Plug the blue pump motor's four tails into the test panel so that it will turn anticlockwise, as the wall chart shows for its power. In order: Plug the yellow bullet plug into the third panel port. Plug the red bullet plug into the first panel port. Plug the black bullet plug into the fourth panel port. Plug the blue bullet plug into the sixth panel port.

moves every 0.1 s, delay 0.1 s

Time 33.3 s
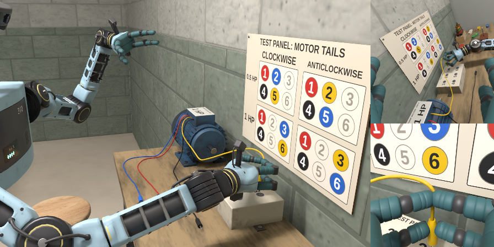C518 R551590444573505568568500427000t519496607i519506608m481510607r481490607e439598382 L462524537565507425430542443112t519566631i519434631m481434631r481566631e391587576

R499512499
R499511499
R499510499499501501500
R499511499498501502500
R499512499496500504500
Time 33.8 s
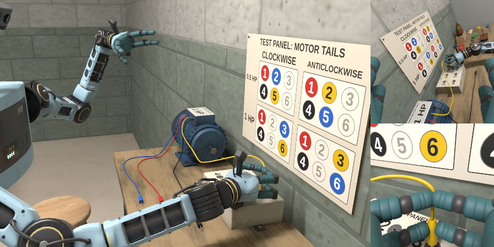C518 R551594444573506568568501427000t519496607i519506608m481510607r481490607e438599383 L462523537565507425430542443112t519566631i519434631m481434631r481566631e391587576

R500512499496500504500
R500512499496500504500
R500511499
R500508499
R500502499
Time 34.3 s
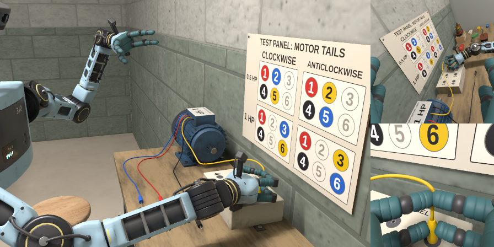C518 R551597444573512567568500426000t519496607i519506608m481510607r481490607e439598382 L462524537565507425430542443112t519566631i519434631m481434631r481566631e391587576

R500500499500500501500
R500499499
hold
R499499499
hold
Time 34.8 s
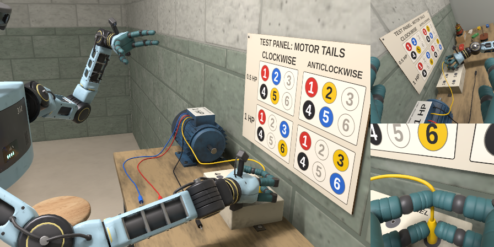C518 R552597444573513567568501426000t519496607i519506608m481510607r481490607e439597382 L462524537565507425430542443112t519566631i519434631m481434631r481566631e391587576

R499499499
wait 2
Rt500508492i500485487m500486488r500515488
R499500499t500500497i500495494m500494495r500507495
Rt500490501i500508500m500504501r500496501
Rt500488502i500512502m500508502r500492502
Rt500487503i500514503m500509502r500492502
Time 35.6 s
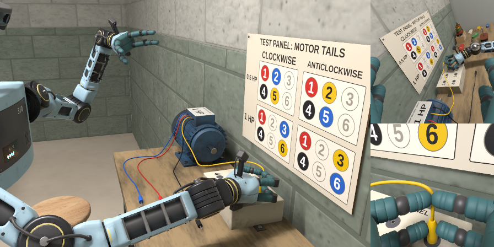C518 R552597444573513567568501426006t519488608i519510607m481513608r481487608e439598381 L462524537565507425430542443112t519566631i519434631m481434631r481566631e391587576

Rt500493502i500509502r500493502
Rt500498500i500504500m500503500r500497500
hold
Ri500499500m500499500r500501500
Rr500501500
R495498496499499500500e498502499
R489495490498498500500
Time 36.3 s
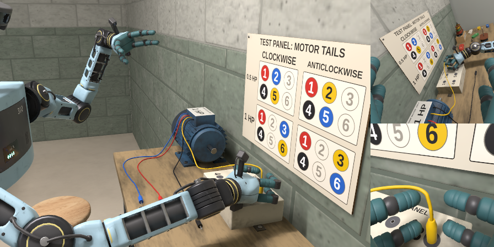C518 R552597444573513567568501426020t519482609i519518609m481518609r481482609e439598381 L462524537565507425430542443112t519566631i519434631m481434631r481566631e391587576

R479492486495496501500
R469489485491493502500
R461489489488490503500
R455491495484488504500
R453492499483486505500
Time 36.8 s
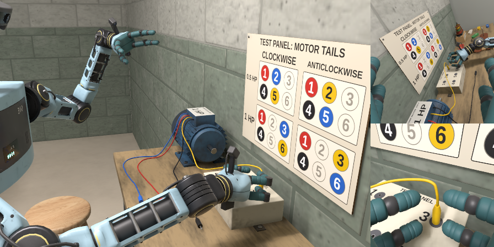C518 R541594439567522571573494432020t519482609i519518609m481518609r481482609e435597369 L462524537565507424430542443112t519566631i519434631m481434631r481566631e391587576

R451493501481486505500
R451493501481485506500
R451494502481485506500
R452495503481485506500
R453498504481485506500
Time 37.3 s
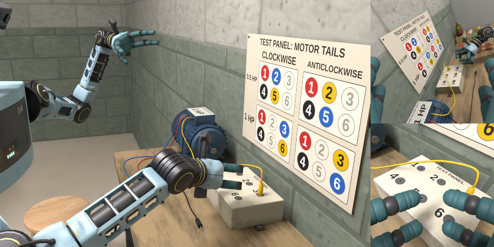C518 R521592440551545573585484450020t519482609i519518609m481518609r481482609e432591359 L462524537565507424430542443112t519566631i519434631m481434631r481566631e391587576

R455501504481485505500
R457504505481485505500
R458508506481485506500
R460511507480485506500
R461515507480485506500
